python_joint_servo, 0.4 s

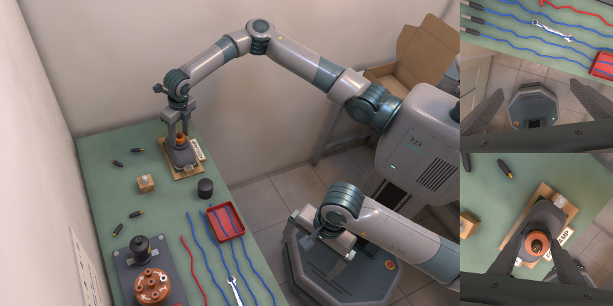R joints -6 99 -5 85 99 -79 -97, 440 -735 115, 0 -1 -100, -100 -2 0, 56. L joints 104 0 -87 77 103 -96 78, 589 -118 264, 0 0 -100, 0 -100 0, 128. Torso joints 657. Base. Camera 1034 -97 1096, -53 -36 -77, -64 76 9
right.servo_j([-0.098, 1.726, -0.096, 1.482, 1.735, -1.386, -1.696])
right.gripper.move(0.056)
left.servo_j([1.819, -0.003, -1.510, 1.339, 1.799, -1.682, 1.365])
left.gripper.move(0.128)
torso.move(0.657)
base.move(0.000, 0.000, 0.000)

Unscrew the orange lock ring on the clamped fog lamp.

right.servo_j([-0.126, 1.783, -0.148, 1.482, 1.806, -1.309, -0.676])
